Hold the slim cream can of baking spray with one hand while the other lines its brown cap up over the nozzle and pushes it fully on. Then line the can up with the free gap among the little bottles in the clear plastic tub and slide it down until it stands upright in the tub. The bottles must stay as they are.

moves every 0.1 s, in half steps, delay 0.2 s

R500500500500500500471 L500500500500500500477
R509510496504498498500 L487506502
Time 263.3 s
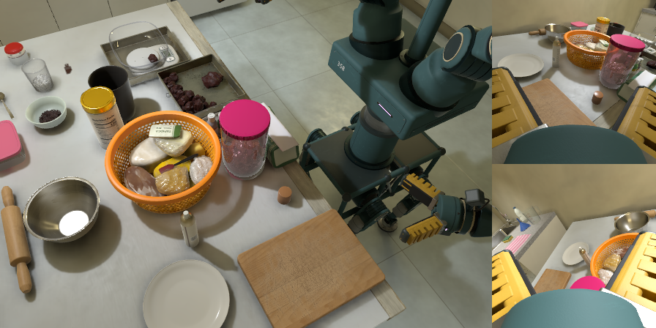C554 R499621454447509416421530553087e572565542 L580666347404510525525502597087e645589375

R523528488509498496500 L470516503500498500500
R541548478517496494500 L448528506502496501500
R556566468526494492500 L427538510501494503500
R563574465528492491500 L417542511501492503500
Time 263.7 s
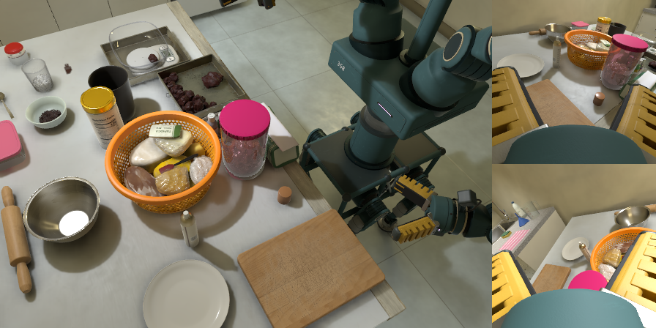C554 R502625453448513416421530554086e572565542 L576668348403510524525502597074e643590374

R568578464529492490500 L411544512501492503500
R567578465529492490500 L412544511501492503500
R568578464531492491500 L411546510502492501500
R557570466528492491500e494496440 L422540510502492501500
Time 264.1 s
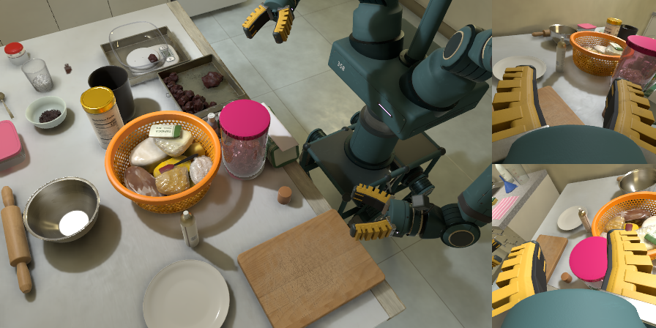C554 R515640445454534418420524555059e570564537 L558677350402507520520502598065e635598368

R540552472520494493500e508494435 L442530508
R530542476515496495500e515494435 L455522506499494502500
R525538478515496495500e516496437 L459520506
R525544470517496494500e516498426 L449526507500496500500
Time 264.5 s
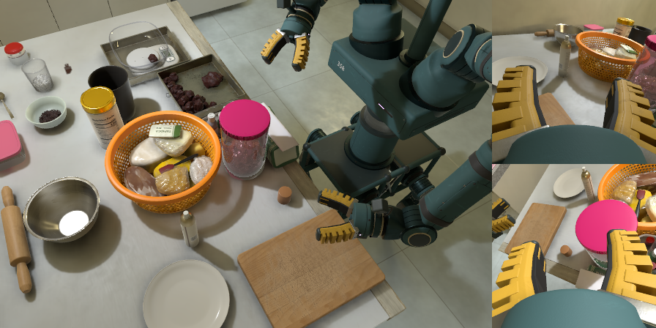C554 R526654438460550423418519555059e568564526 L543685352401506516516501599065e626607364

R532562454523494493500e521506398 L430536508502494501500
R536578440527492493500e524516377 L415544510501492503500
R529582431530492492500e525526371 L410548511501492503500
R523578430530492492500e522536376 L410546511501492503500
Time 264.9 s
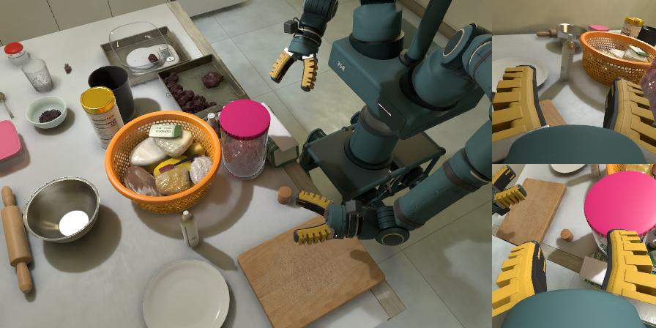C554 R531663432465560429417516554059e572564509 L533690353401505513513501599065e619614362

R517576429530492492500e514544390 L411544512501492503500
R513578427531492491500e497554403 L411544512501492503500
R507580430530494492500e474560419 L412544511502492501500
R501582436529494494500 L411540510502492501500
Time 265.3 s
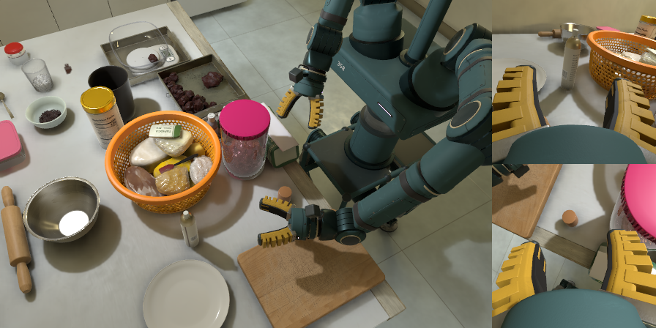C554 R536682415474579444414508551059e576571483 L511701356400502507507501600065e607628362

R500582442527492493500 L413536509499492502500
R497578454526492492500e430572461 L421530507499492502500
R493562468520494493500e441562474 L439518505501494503500
R493540484511498497500e463540485 L461506503
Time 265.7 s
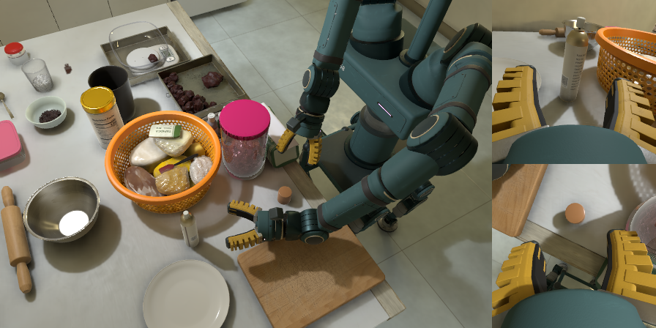C554 R537697403480589459413502548059e567585467 L495708358400501502502500600065e594641366

R500518493504498500500e483518493 L484498500500498500500
Re497504498 L497498498
R500500500500500500500
hold
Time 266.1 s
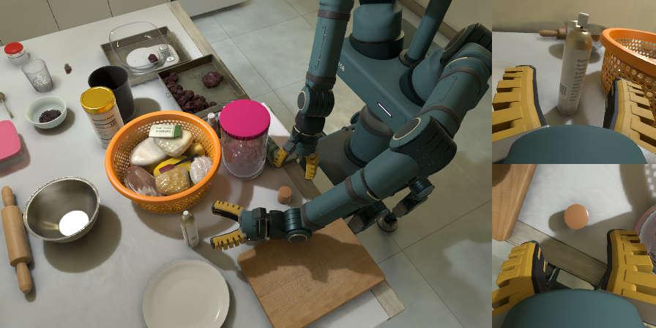C554 R536707398483593468411500546059e559594464 L486711359400500499499500600065e589647369

R498508499 L491502499
R495526492 L470504499
R489548487 L444508500
R483566481 L425512502
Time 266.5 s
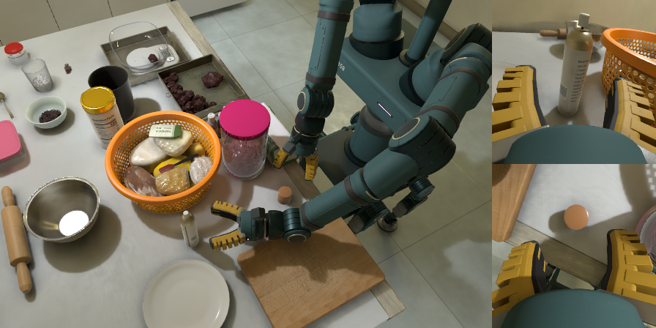C554 R536708398483593468411500546059e559595463 L484711359400500499499500600065e588647370

R483570481 L422512502
R489556484 L436510502
R491544488 L449506500
R493536489 L461506500
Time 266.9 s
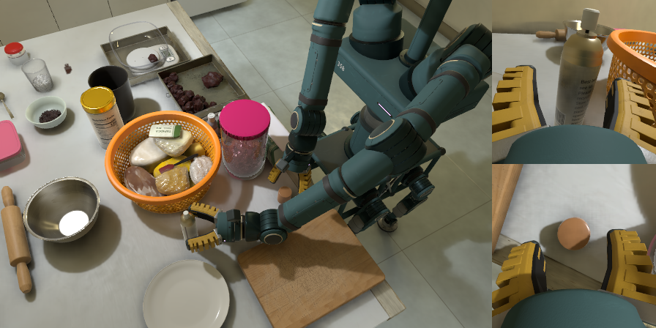C554 R533721395483593468411500546059e556605457 L469713359400500500500500600065e580656377

R493526491 L469504501
R498512496
hold
hold
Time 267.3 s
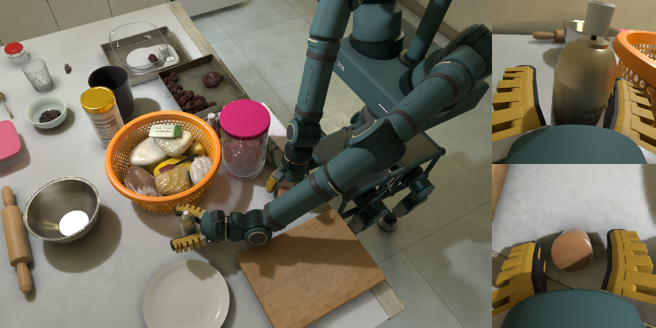C554 R531728392483593468411500546059e555612453 L461714359400500500500500600065e575664384

R502500501500500500460 L501500498500500500460
R500500500500500500460 L500500500500500500460
R500500500500500500460 L500500500500500500460
R500500500500500500460
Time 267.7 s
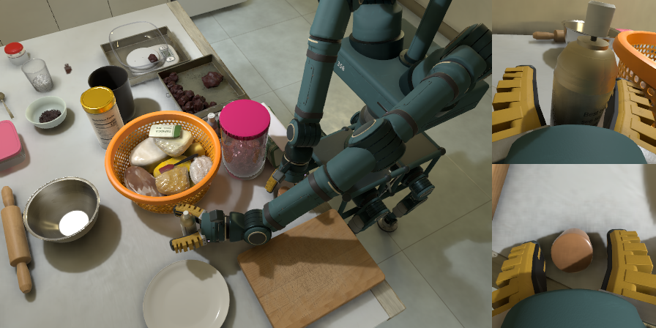C554 R531728393483593468411500546059e555613453 L462714359400500499499500600065e575664384

R500500500500500500466 L500500500500500500460
L500500500500500500460
hold
hold
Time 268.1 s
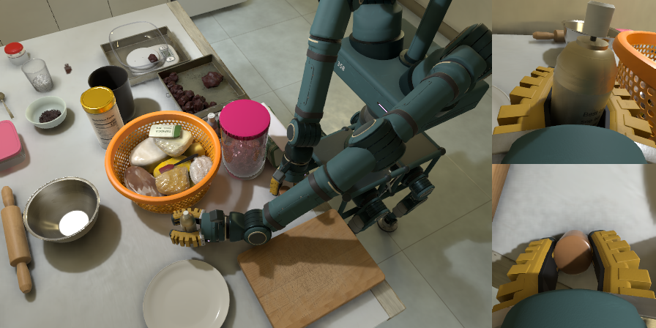C554 R531728393483593468411500546030e555613453 L462714359400500499499500600023e575664384

hold
hold
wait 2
R500490500
R500476500
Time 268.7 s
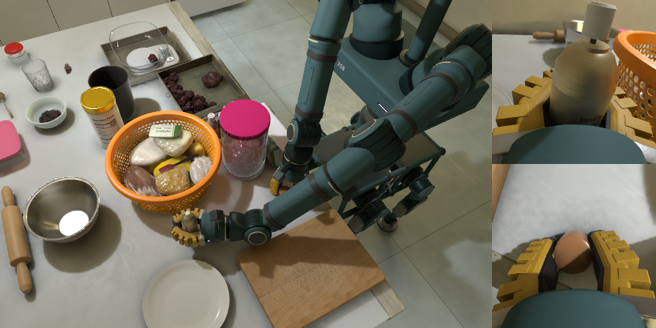C554 R531728393483593468411500546029e555613453 L462714359400500499499500600001e575664384

R500460500500498500500
R499450502e495464525
R501442503501496498500e492462530
R502436501501492498500e488460537 L500496500
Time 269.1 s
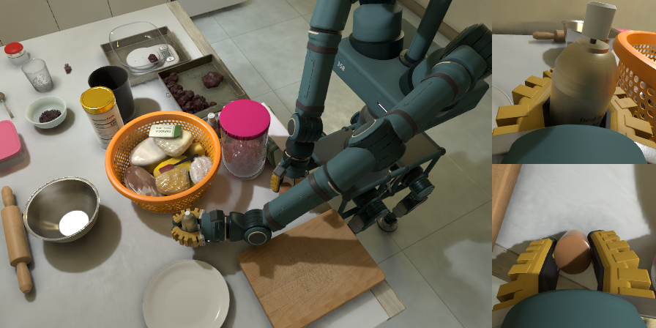C554 R531723392483593468411500546029e555609455 L462714359400500499499500600001e575664384

R500432500500490500500e484462542 L503480502
R500432500500492500500e484464542 L515462506
R502432501500492500500 L542454520500502500500
R500430500500492500500e488480523 L566454534500504500500e541406455
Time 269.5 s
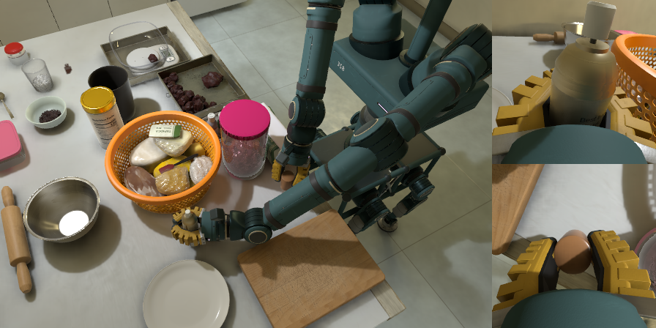C554 R531708393485593467409500541029e553601463 L462712360400500499499500600001e575663383

R499432502500490500500e487470541 L583466545500510500500e546412458
R499432502500490500500e486472543 L588476548500514500500
R499430502500492500500 L591480547500518500500
R502432501500492500500 L588480548500520500500
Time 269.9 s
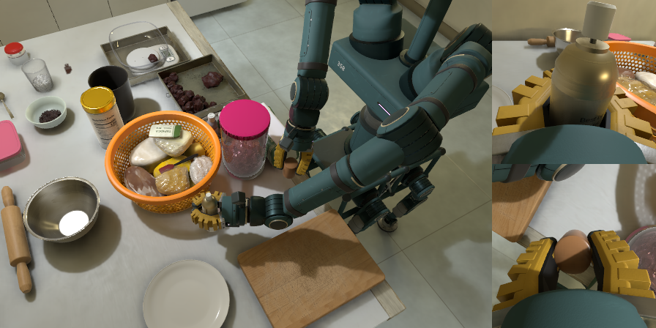C554 R532696393487593467407500536029e551594471 L474704366400500502502500600001e583645374

R501432503500492500500 L591482547500520500500
R501434505500492500500 L590482549500520500500
R500432507500492500500 L593480548500520500500
R502436508501492498500 L591480547500520500500
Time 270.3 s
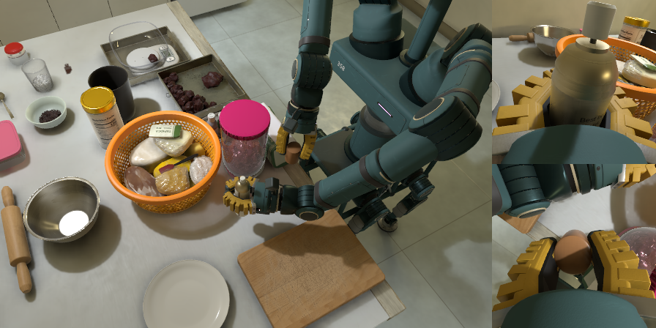C554 R531679394489593466404500529029e549588479 L496699377401501516516500599001e593633368

R501444510501492498500 L586482547502520501500
R501454510500494500500 L579484542502518501500
R503466511500496500500 L564488533500514500500
R503476511 L547490526499510502500
